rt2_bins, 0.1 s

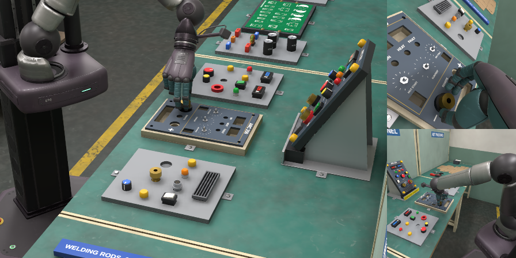R 473 232 51, 0 0 -100, 66 -75 0, 32, tips 15 23 124, 24 70 125, 6 70 125, -10 41 59, -22 40 55. Base. Camera 1744 -599 870, -71 48 -51, 56 83 0

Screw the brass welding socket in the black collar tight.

0 128 128 128 127 129 165 169 128 128 128 128 128 128 128 128 128 128 128 129 128 128 128 128 128 128
